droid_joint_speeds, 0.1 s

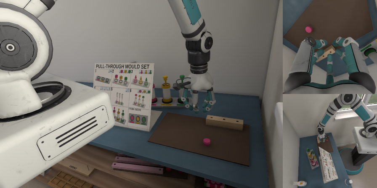R joints 8 44 105 1 30 -24, 569 -73 116, 0 1 -100, 97 25 0, 37, tips 0 -26 146, 25 -8 146, 15 21 147, -16 22 146, -25 -8 146. Torso joints 684. Base. Camera -2 -375 495, 61 67 -42, 68 -72 -13

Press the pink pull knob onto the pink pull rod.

[0.35, 0.08, 0.27, 0.00, -0.36, -0.36, 0.76, 0.000, 0.000, 0.000, 0.000, 0.000, 0.000, 0.000, 0.000, 0.000, 0.000, 0.000, 0.000, 0.000, 0.000, 0.000, 0.000, 0.000, 0.000, 0.00]
